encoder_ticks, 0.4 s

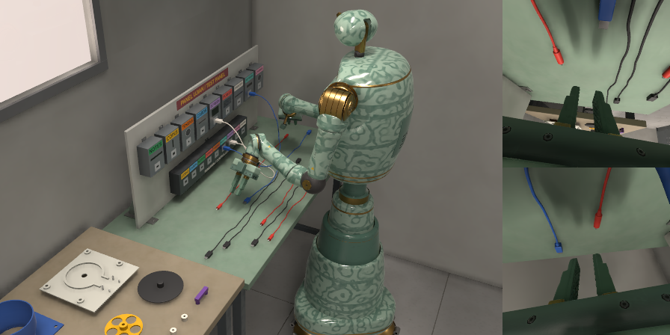R joints 14 13 -18 101 27 -138 139, 419 -343 99, 13 -64 -76, 98 21 -1, 21. L joints 8 7 -17 105 16 -133 131, 398 313 90, 17 62 -77, -97 26 0, 21. Torso joints 422. Base. Camera -440 1943 1290, 37 -78 -51, -90 -43 0
2202,2199,1839,3197,2351,473,3625,21,2136,2131,1858,3245,2235,532,3539,21,422,0,0,2048

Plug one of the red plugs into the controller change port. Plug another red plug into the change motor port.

2284,2161,1851,3023,2318,511,3696,21,2276,2078,1894,3008,2199,562,3627,21,422,0,0,2048
